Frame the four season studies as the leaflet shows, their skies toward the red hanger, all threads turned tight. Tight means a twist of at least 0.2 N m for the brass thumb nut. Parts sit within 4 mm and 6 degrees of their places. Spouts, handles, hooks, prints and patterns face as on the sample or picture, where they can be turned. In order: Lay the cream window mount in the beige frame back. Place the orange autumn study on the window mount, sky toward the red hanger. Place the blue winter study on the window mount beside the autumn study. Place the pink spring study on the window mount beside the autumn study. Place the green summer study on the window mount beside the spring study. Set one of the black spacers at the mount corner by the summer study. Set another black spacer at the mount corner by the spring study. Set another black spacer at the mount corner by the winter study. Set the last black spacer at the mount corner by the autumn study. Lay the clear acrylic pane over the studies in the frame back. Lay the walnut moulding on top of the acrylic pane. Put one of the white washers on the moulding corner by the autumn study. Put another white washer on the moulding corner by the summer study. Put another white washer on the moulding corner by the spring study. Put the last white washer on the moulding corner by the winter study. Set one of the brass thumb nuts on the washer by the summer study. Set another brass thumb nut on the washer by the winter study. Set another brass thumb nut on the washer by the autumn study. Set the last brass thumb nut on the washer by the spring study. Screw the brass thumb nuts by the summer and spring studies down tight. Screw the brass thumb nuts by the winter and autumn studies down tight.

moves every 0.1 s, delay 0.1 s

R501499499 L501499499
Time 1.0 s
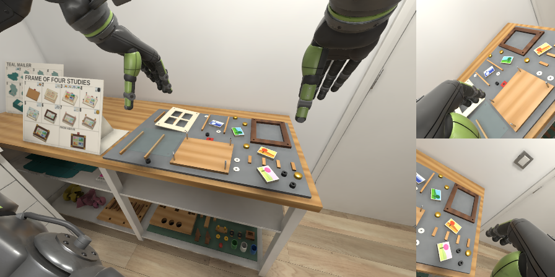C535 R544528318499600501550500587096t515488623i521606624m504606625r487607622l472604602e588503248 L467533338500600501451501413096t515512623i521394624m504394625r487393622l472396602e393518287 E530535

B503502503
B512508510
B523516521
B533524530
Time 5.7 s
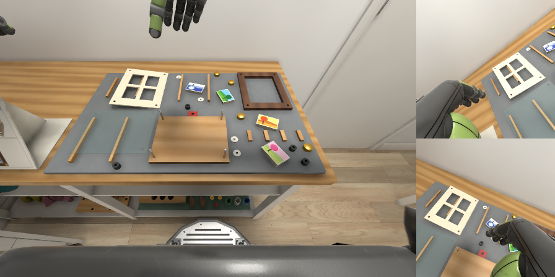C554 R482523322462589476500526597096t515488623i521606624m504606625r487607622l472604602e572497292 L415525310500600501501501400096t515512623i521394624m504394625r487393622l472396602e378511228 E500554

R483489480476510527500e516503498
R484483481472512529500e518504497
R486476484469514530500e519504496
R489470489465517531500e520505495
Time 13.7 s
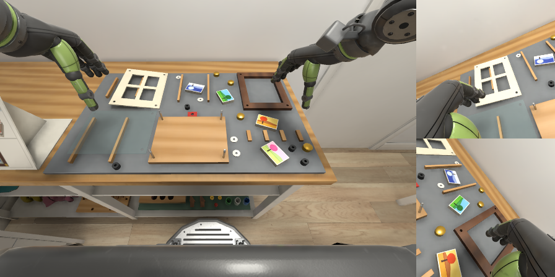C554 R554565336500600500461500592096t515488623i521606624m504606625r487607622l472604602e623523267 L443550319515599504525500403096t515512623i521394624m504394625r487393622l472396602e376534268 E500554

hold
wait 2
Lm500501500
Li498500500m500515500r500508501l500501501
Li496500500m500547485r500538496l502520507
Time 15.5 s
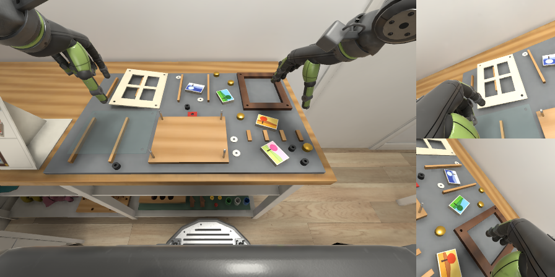C554 R554564336500600500461500592096t515488623i521606624m504606625r487607622l472604602e623523267 L442554327512599503532499405049t515498624i515411624m506457575r490460566l479461560e378534273 E500554

L495525544499489505500t501491485i502509490
L495525544499489506500t501491491i501503496e519502525
L496525544500489506500t500496496i501503499e521501525
L496526545500488506500t500496499i500502500
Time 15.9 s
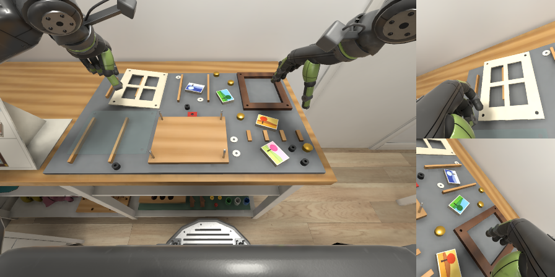C554 R554564336500600500461500592096t515488623i521606624m504606625r487607622l472604602e623523267 L439565345504600501547500412028t517484607i517425608m506457575r490460566l479461560e386536284 E500554

L495527544500488506500t499499499i500503499m500500499l500500499
L495527543501489506500t500494499i501508498m500500497r500500497l500500498
L496526541501489506500t500499500i500502500m500500499r500500499l500500499
L496526538501490506500t501494499i501506499m500500498r500500498l500499498
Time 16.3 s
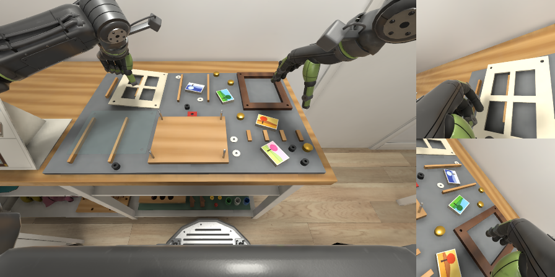C554 R554564336500600500461500592096t515488623i521606624m504606625r487607622l472604602e623523266 L437577364495600500561503421022t516480606i517428607m506457574r490460566l479461559e396539295 E500554

L497523531501492505500t500502500i499496501m500500502r500500502l500500501
L498519521502494503500t500502501e520505513
L498512511502496502500t500503501e511504507
L499504504501498501500e505503503
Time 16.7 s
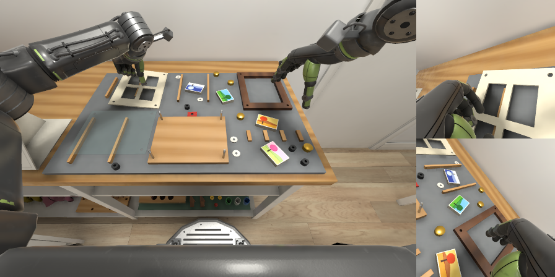C554 R554564336500600500461500592096t515488623i521606624m504606625r487607622l472604602e623523266 L435586377488599499569507428019t517477606i517430607m506457573r490460565l478461559e407543303 E500554

Le502501501
L499500499
hold
hold
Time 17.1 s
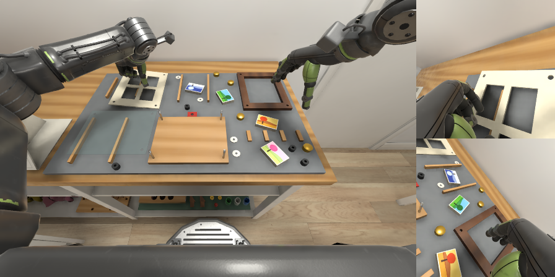C554 R554565335500600500461500592096t515488623i521606624m504606625r487607622l472604602e623523266 L435589379487599499571509430022t517479607i517427607m506457574r490460566l478461560e408544304 E500554

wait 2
Ri501500500r500492501l500499501
Ri502500500m501500500r500462496l502480507
Rm502500500r502437471l505448499
Ri502500500m502500500r502445450l507437472
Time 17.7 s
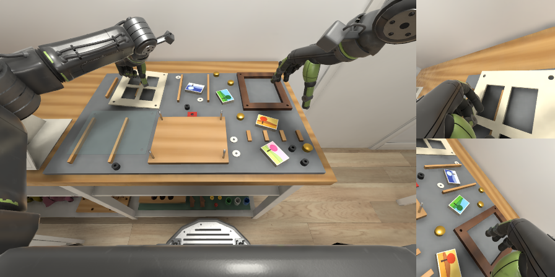C554 R554565336500600500461500592096t515488623i522605624m504606625r487582621l473593607e623523266 L435589379487599500571509430022t517479607i517427607m506457574r490460566l478461560e408544304 E500554

Rr502472451l505457452
Rr501495472
Rl500500481
Rr500501497
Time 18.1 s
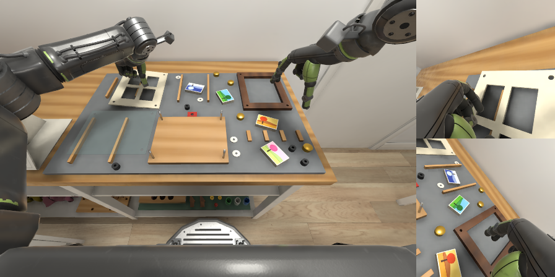C554 R554565336500600500461500592096t515488623i524605624m506606625r490540569l478539563e623523266 L435589379487599500571509430022t517479607i517427607m506457574r490460566l478461560e408544304 E500554

R499501499500499500500t500511501i500492501m500488500r500500498l501500498 L500504499
R498504499500495500500t500512501 L500512500
R497508499500491500500t500508501i500493501m500489500 L499517500
R496511499500487500500t500504500i500495500 L498516500
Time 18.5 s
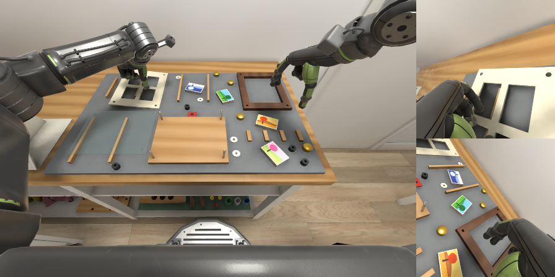C554 R553566336500600500457500590084t515498624i524598625m506596625r490540566l479539560e624524266 L435593379487599500571509430022t517479607i517427607m506457574r490460566l478461560e408545304 E500554

R495514498500483500500t500504500i500498500l500500499 L498511499t501495500i501505500
R495516498500481500500t500512501i500495501m500496500r500500498l500501498 L499505499
R495517498500481501500t500504500i500499500m500498500r500500499l500500499
R495516499500481501500t500497500m500501500r500500501 Lt500498500i500505501
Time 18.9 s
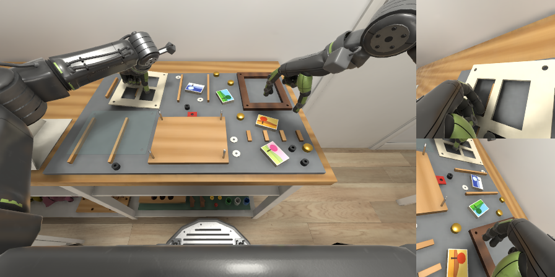C554 R552573335500600500436501577072t515505625i524594626m506592625r490540565l479539559e624528268 L434597379487599500571509430016t517475607i517431607m506457574r490460566l478461560e408548304 E500554

R495516499500481500500r500500501l500500501
R495517499500481500500e498505507 Lt499503500i500505500
R495517498500481501500t500499500 Lt500500499i501502499
R495515498500482501500 Lt500494498i501507497m500500498r500500498l501499498
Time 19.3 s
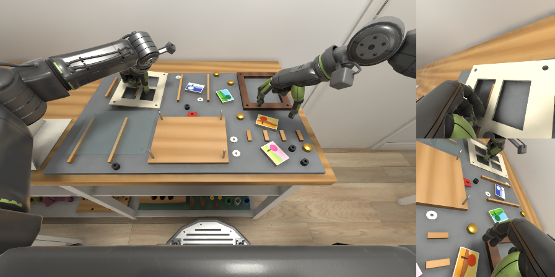C554 R550580335500600500417500556078t515500625i524593626m506593625r490540566l478539560e624531270 L434597379487599500571509430014t517475607i517435608m506457574r490460566l478461560e408547304 E500554

R496512499501485500500 Lt501488496i502510495m500500497r500500497
R497509499501489500500 Lt501493498i501506497m500500497l501499497
R498505499500493500500 L499496499t501494498i501506497m500500497r500500497
R499502499 L499491499500502500500t501495498m500500497r500500497l500500498
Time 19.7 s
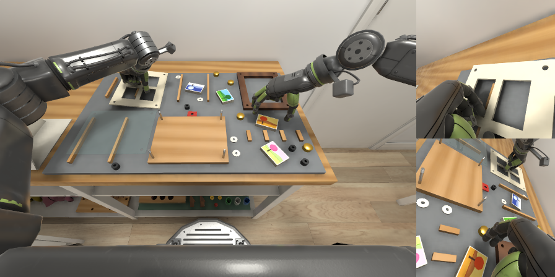C554 R548585335500600500408500538078t515500625i524593626m506593625r490540566l478539560e623534274 L434596379487599500571509430013t517474607i518435608m506457571r490460564l479460557e408547304 E500554

L501485497500505500500t500496498m500500497l500500498
L504479494500509500500m500500497r500500497l500500498e493487495
L508477490499513500500t500495497m500500497l500499498
L511478485499515500500t500494497i502508497m500500497r500499497l500499498
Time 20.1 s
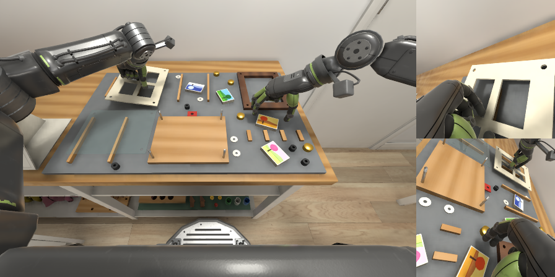C554 R548585335500600500407500537078t515500625i524593626m506593625r490540566l478539560e623535274 L435591378487599500566509425013t517474607i517435608m506457568r490460561l479460555e406544302 E500554

L514481482499515499500t500492496i502509496m500500497r500499497l500499498
L515485481498515499500t500491496i502510495m500500497l500499498
L517487479498515499500t500490495i502512494m500499498r500499498l500499498
L518489478499515499500t500489494i502513493
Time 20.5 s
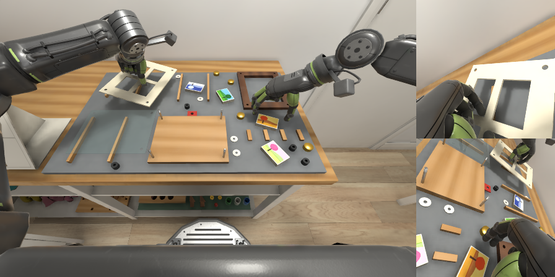C554 R548585335500600500407500537078t515500625i524593626m506593625r490540566l478539560e623535274 L441583372487599501547507412013t517473607i518435608m506456564r490459558l478459552e401540299 E500554

L518491477499516499500m500499499r500499499
L518492477498516499500r500499499
L518493477498515499500t500489495
L519494477498515499500e494496495
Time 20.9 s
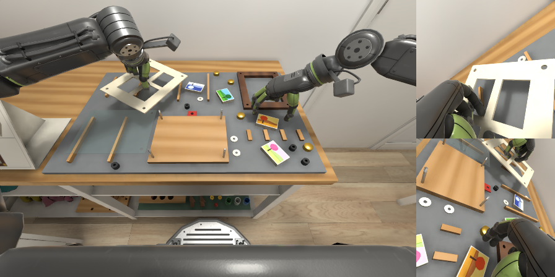C554 R548585335500600500407500537078t515500625i524593626m506593625r490540566l478539560e623535274 L450579361489599502523505403013t517473607i518435608m506455563r490458556l478458551e397539295 E500554

L519495477499516499500e495495495
L519496477499516499500
L519498476498516499500
L519497476498516498500
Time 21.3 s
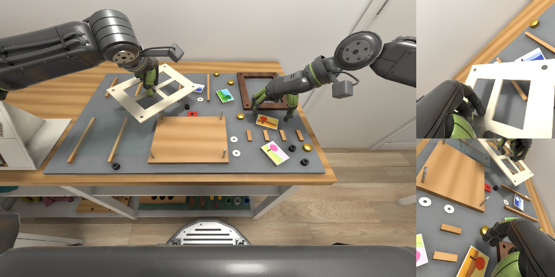C554 R548586335500600500407500537078t515500625i524594626m506593625r490540566l478539560e623535274 L459578352490599503500503400013t517473607i517435608m506455563r490457556l478458551e394538293 E500554

L519498476498515498500
L519499476498515498500
L519499476499516498500
L519500476499516498500
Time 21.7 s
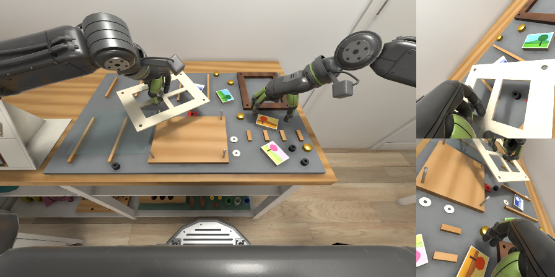C554 R548586335500600500407500537078t515500625i524593626m506593625r490540566l478539560e623535274 L467578342493600503477501403013t517473607i517435608m506455563r490457556l478458551e393539292 E500554

L519500477498516498500
L518501477498515498500
L519501477499515498500e502499501
L518502477499515498500
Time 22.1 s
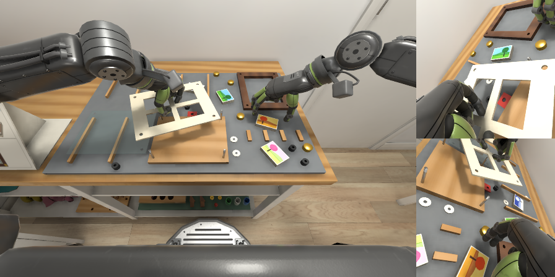C554 R548586335500600500407500537078t515500625i524593626m506593625r490540566l478539560e623535274 L476579332496600502455500411013t517473607i517435608m506455563r490457556l478458551e392540292 E500554

L518503478498515498500
L517504478498515498500
L515505481499513498500
L511506486499510498500
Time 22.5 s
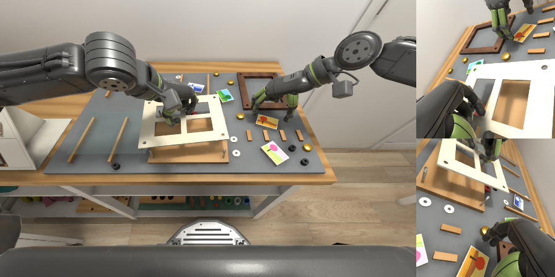C554 R548586335500600500407500537078t515500625i524594626m506593625r490540566l478539560e623535275 L484580323499600501436500423013t517473607i517435608m506455563r490457556l478458551e393541293 E500554

L506505491499507499500
hold
hold
hold
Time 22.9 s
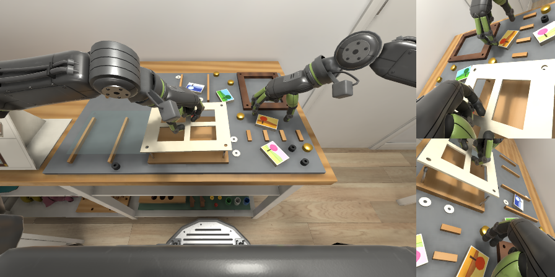C554 R548586335500600500407500537078t515500625i524594626m506593625r490540566l478539560e623535275 L486582320500600500430500429013t517473607i517435608m506455563r490457556l478458551e393543293 E500554

hold
hold
R499499498
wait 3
L500504499500501500500
L501508500500502501500
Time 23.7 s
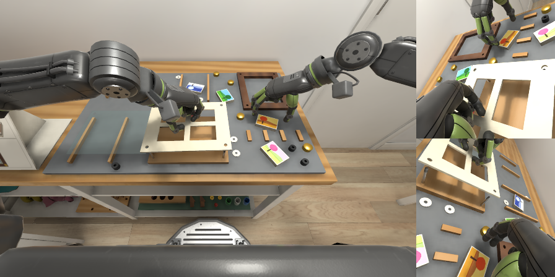C554 R548586335500600500407500537078t515500625i524594626m506593625r490540566l478539560e623535274 L486582320500600500430500429013t517473607i517435608m506455563r490457556l478458551e393543293 E500554

hold
L500501499
hold
hold
R500507499 L499500499i502512494
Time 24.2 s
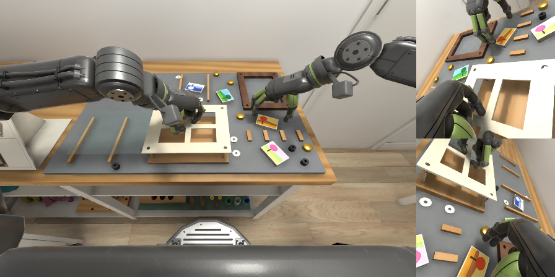C554 R548586335500600500407500537078t515500625i524593626m506593625r490540566l478539560e623535274 L486585321499600500429499430013t517473607i517435608m506455563r490457556l478458551e394544294 E500554

R501515500 L499501499t500491495i502510495
R501517500 L500502499500500501500t500492496
R500513500t500504500i500496500m500495500 L500503499i502509496
R500508499 L500504499t499493496
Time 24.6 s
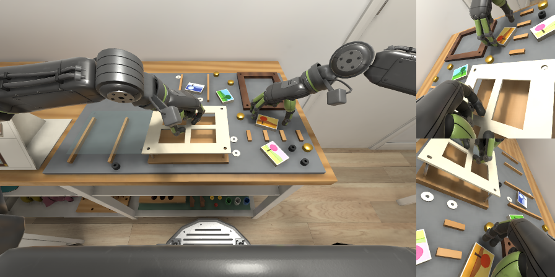C554 R548591335500600500407500537078t515500625i524594626m506593625r490540566l478539560e623537275 L486586320498600500429499430013t517473607i518435608m506455563r490457556l478458551e394544294 E500554

R500503499i500496500m500495500 L499506499i501508496
R499500499t500504500i500496500m500495500 L499508499t499494496
Ri500496500m500495500 L499510499
Rt500504500i500496500m500495500 L500511499
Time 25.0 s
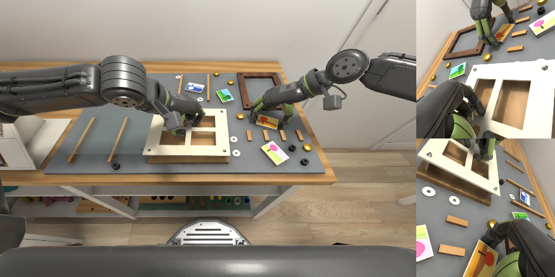C554 R549594335500600500407500537069t515505625i524589626m506588625r490540566l478539560e623538275 L486589321498600500429498430013t517473607i517435608m506455563r490457556l478458551e394546294 E500554

Rt500504500i500496500m500495500 L500512498
Rt500499500i500496500m501500500 L500511498t500495497
Rt499500500i500501500m500499500 L499508499
Rt500506500i500499500m500498499r500500499l501500499 L499505500
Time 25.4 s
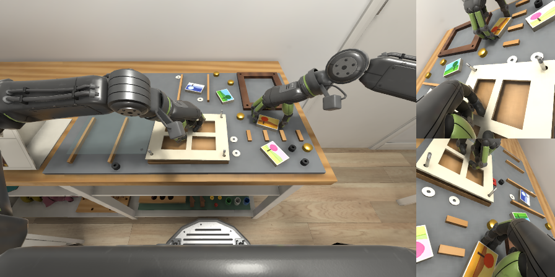C554 R548594335500600500407500537064t515506625i524585626m506584626r490540566l478539560e623538275 L486594320498600500429498430013t517473607i517434608m506455563r490457556l478458551e394549294 E500554

R499497499t500512500i500497500m500495499r500500497l501500497 L499504499t499496498i501506498
R498491499500499500500t501514500i499494500m500493499 Lt500499499i501502499
R495484498500498500500r500500497e497491502 Lt500501500i500499500
R484479494500496500500i499493499m500492499r500500497l501500498 L500493500t499503500i499496500
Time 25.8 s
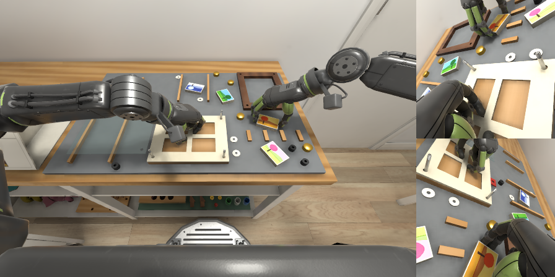C554 R548592335500600500407500536062t515508625i524585626m506584625r490540564l479539557e623537275 L486596320498600500429498430013t517473607i517435608m506455563r490457556l478458551e394550294 E500554

R471478490500494499500l501501498 L500487502500499500500t500501500i500499500e501491501
R460482486500494499500t500513499i500494500r500500497l501501498 L499481511501496500500t499507501i499492500m500501503r500501502l500501502e502487502
R455486485500494500500r500500497l500500498 L499479521501494500500t498514507i498484507m500501507r500501504e505488504
R453491484500493500500 L500479532500492499500i498485507m500502507r500503505l501502506e508490506
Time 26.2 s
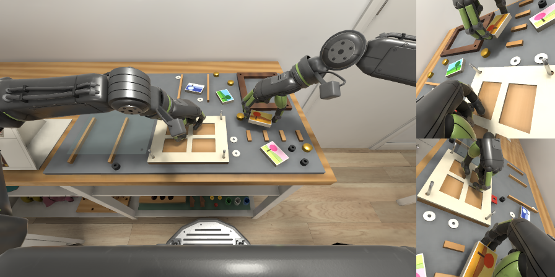C554 R537584332501600500404501529062t515507625i523584625m506584625r490540561l479540555e618532280 L486592323498600500431499428017t517476607i517431608m506456563r490458556l478458551e394547295 E500554

R453495484500493500500m500493499r500501497l500500498 L501481541500490499500m500501507r500501506l501501503e513490509
R452497483501493501500 L501484545500489500500m500500505
R452498483501493501500e470488523 L501485547501489500500t499501500r500499503l501501503
R452500483500493500500r500501499l500501499e466489524 L500487547501489500500t500501500m500499502r500500502
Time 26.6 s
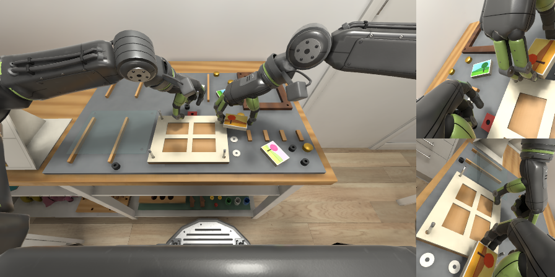C554 R517582325501600500402501519062t515507625i524584626m506584625r490541558l479540553e608526290 L487584339499600499441499419037t515489614i515417615m506457572r490460563l479460556e400543298 E500554

R453501483500493500500e463490523 L500489547501488500500r500500502
R453503483500493501500e462492521 L500491548501488500500t501500500l500500502
R454504484500493501500t501513499r499501499l500501499e460494519 L501492548501489500500
R457506485500494501500 L501495545501490499500r500500501
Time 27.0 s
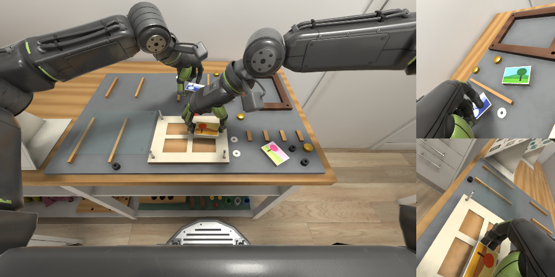C554 R499582319501600500401501510062t515507625i524584626m506584625r490541557l478541552e592521299 L487580357499600499454499411038t515490614i515417615m506456574r490460565l479461559e409541304 E500554

R461507486500494501500 L501497540501491499500
R470507489500495500500 L501501531501493500500
R480507492500497500500 L501503520502495500500
R491504495 L500503509502497500500
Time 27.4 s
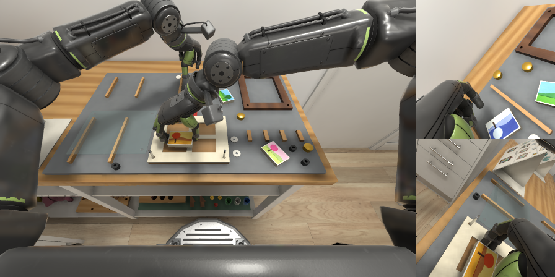C554 R480586312501600500400501500062t515507624i524584626m506584625r490542556l478542551e577521306 L487578377500600499468499405038t515489614i515417615m506456574r490460566l479461560e419541308 E500554

R498501498 L500500502
hold
hold
hold
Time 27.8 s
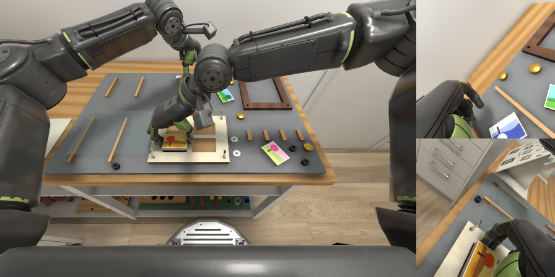C554 R477587311500600499400500499062t515507624i524584626m506584625r490542556l478542551e574521307 L487579380500600500470500404038t515489614i515417615m506456574r490460566l479461560e420541309 E500554

hold
hold
R501499499
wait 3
Lt500501501i500499501m500500501
Lt501505505i501494506m499499512
Lt503512509i504486509m498486535
